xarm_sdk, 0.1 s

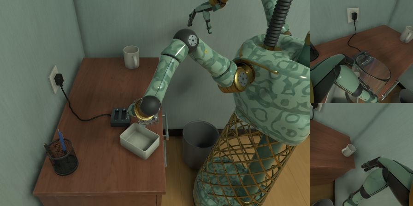R 327 41 289, 0 0 -100, 100 0 0, 81, tips 13 -10 103, 18 89 104, 3 90 105. L 258 418 126, 12 -70 -71, -82 -47 33, 71, tips 12 5 104, 17 -81 107, 4 -77 106. Camera -199 848 729, 51 -54 -67, -72 -70 1
right.set_servo_cartesian([326.5, 41.2, 289.1, -179.8, 0.1, 90.1])
right.set_gripper_position(850)
right.move_thumb(12.6, -10.3, 103.3)
right.move_index(17.8, 89.0, 104.3)
right.move_middle(3.4, 89.6, 105.3)
left.set_servo_cartesian([258.2, 417.9, 125.6, 154.9, -38.5, -43.6])
left.set_gripper_position(752)
left.move_thumb(11.9, 4.8, 104.3)
left.move_index(17.2, -81.2, 106.6)
left.move_middle(3.6, -76.9, 105.8)

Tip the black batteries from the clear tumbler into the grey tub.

right.set_servo_cartesian([326.3, 40.8, 289.1, -179.9, 0.1, 90.1])
left.set_servo_cartesian([225.0, 446.8, 131.4, 151.8, -29.4, -41.8])
left.set_gripper_position(593)
left.move_thumb(16.2, -34.2, 103.2)
left.move_index(16.7, -63.3, 108.5)
left.move_middle(4.0, -67.0, 104.8)
